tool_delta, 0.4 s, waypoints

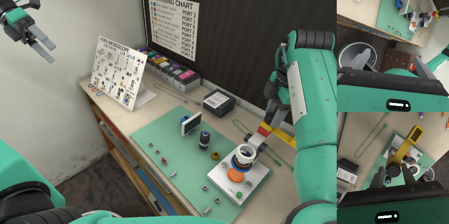R 294 378 377, 3 100 1, -11 1 -99, 43. L -384 245 552, 61 76 -22, 57 -62 -54, 110. Camera 651, -2 68 73, 100 3 0

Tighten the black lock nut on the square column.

R499499500501500393500 L500500500
